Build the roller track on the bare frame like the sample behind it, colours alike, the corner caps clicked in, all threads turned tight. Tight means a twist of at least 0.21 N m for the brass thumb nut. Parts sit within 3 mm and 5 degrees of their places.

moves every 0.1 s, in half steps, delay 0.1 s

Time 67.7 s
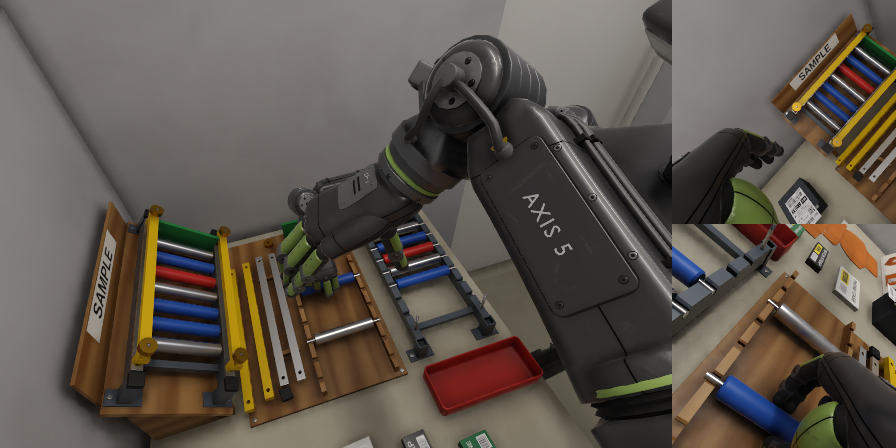C544 R485689389496599510531511405028t515525624i523568625m507568625r490540566l478539560e545638432 L501580314500600501600500504096t515512623i521394624m504394625r487393622l472396602e549557246

Rt500504500i500497500m500495500
Rt500499500i500496500m499500500
Ri500499500m500501500
Rt501514497i499496499m500494498r500500499l501500499
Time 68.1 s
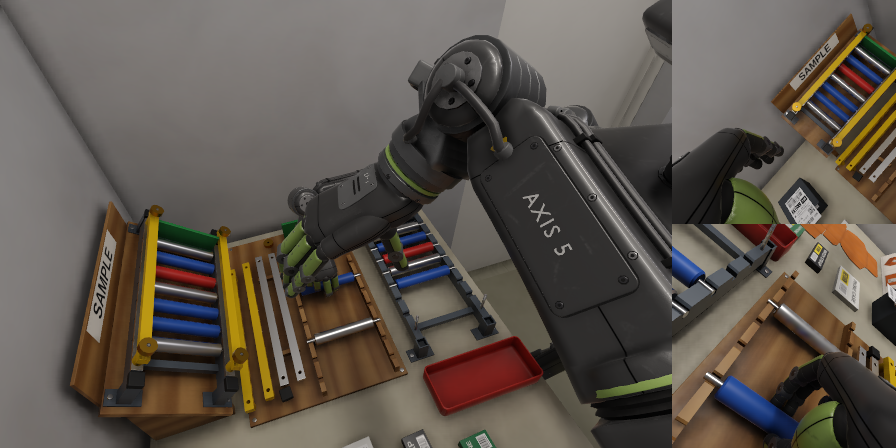C544 R485689389496599510531511405023t515526624i524564625m506565625r490540566l478539560e545638432 L501580314500600501600500504096t515512623i521394624m504394625r487393622l472396602e549557246

Rt503528491i498490497m500487495r500500497l501500497
Rt505536484i497484494m499482492
Rt504534485r500500497l501500497
R506484498t504534485i498482493m498481491r500500497l501501497
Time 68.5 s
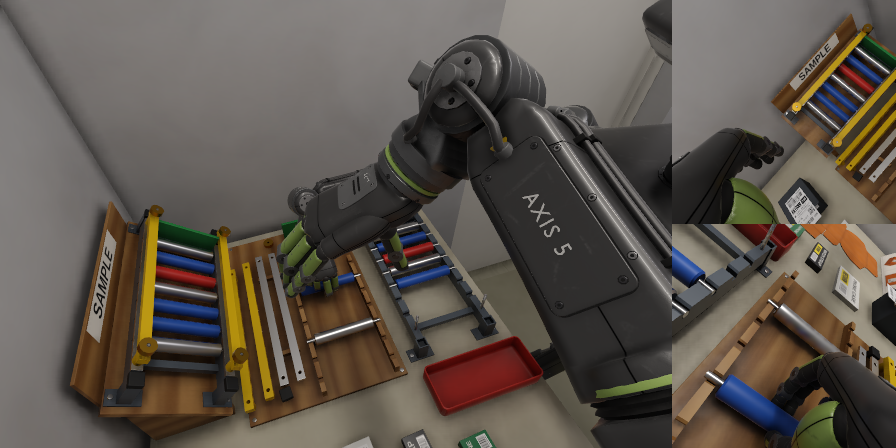C544 R485689389496599510531511405019t515531624i523564625m507564625r490540563l479539557e545638432 L501580314500600501600500504096t515512623i521394624m504394625r487393622l472396602e549557246

R514460497
R534446492500498500500r500500497l500500498
R561448488500494500500t504533485i497483494m500482492r500501497l500500498
R581456482502492500500
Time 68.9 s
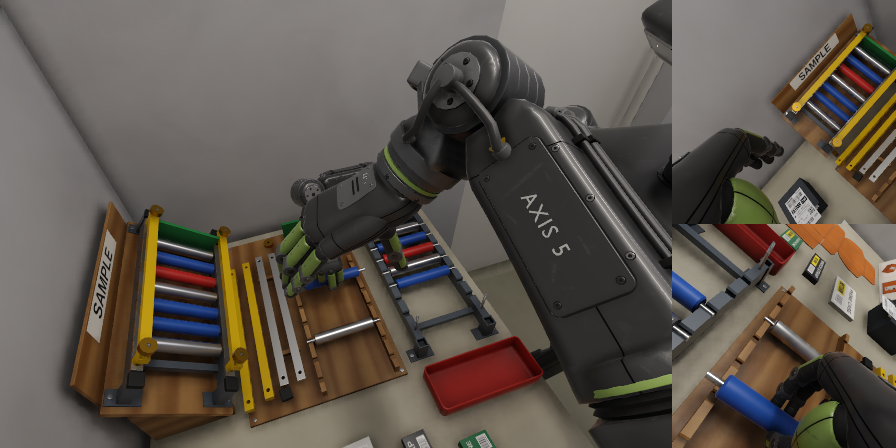C544 R488682388496599510531511406018t515530624i524564625m505564625r490540561l479540554e546637435 L500580314500600501600500504096t515512623i521394624m504394625r487393622l472396602e549557246

R587458482502492500500t504532486i498484494m500483492r500501498l500501498e533496540
R579470485500494500500
R565490485500494500500t504531487r500501498
R543502489t503530488i497485495m499483493l500501499
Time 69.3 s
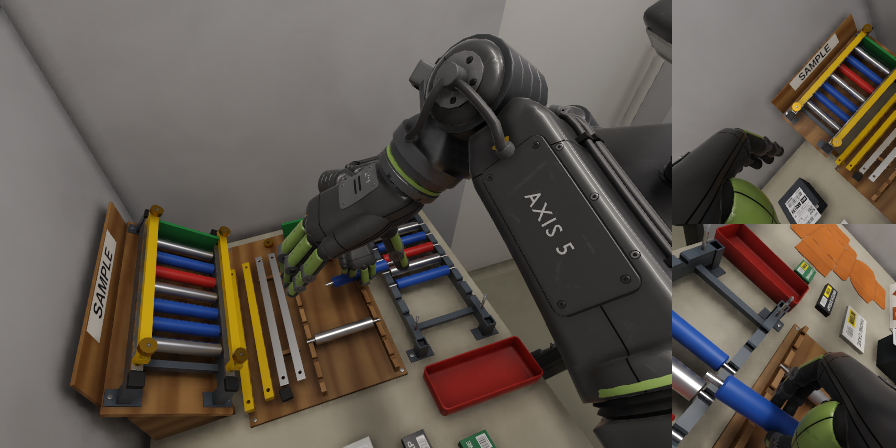C544 R507674384494599511537512408018t515530624i524564625m507564625r490541558l479540552e554637444 L501580314500600501600500504096t515512623i521394624m504394625r487393622l472396602e549557246

R520502495r500501499
R504498500500500498500t503529488i498486495m499484493r499501499l500501499
hold
R502498498t503528489r500501499
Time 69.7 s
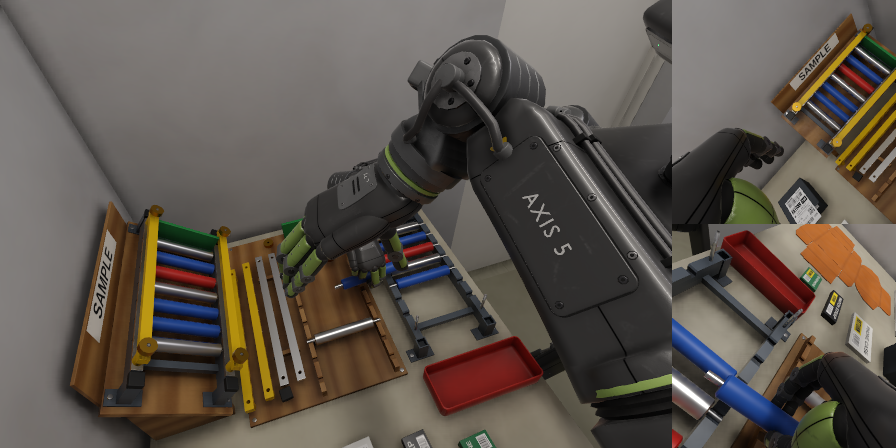C544 R511675384495599511538512408019t515530624i524564625m507564626r490542556l478541551e557637446 L501580314500600501600500504096t515512623i521394624m504394625r487393622l472396602e549557246

hold
Rt503527489i498487496
R502498498m498485493
Rt503527490
hold
